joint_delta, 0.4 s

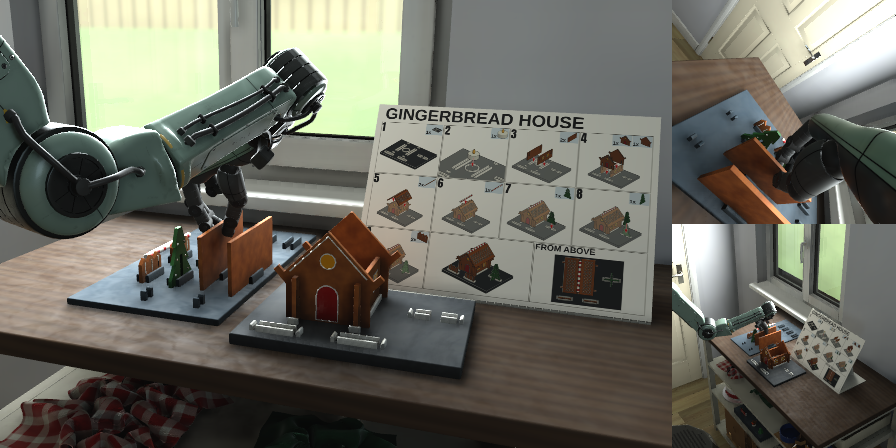R joints 22 28 81 46 -104 -106, 655 -74 91, 34 6 -94, -4 100 5, 0, tips 20 45 148, 31 64 150, 8 65 149, -13 50 69. Torso joints 715. Base. Camera -195 -501 351, 93 27 -26, 28 -96 2

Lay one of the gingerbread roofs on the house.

R499539543504455562499t503521492i497489496m499492496r500502499 B500500500
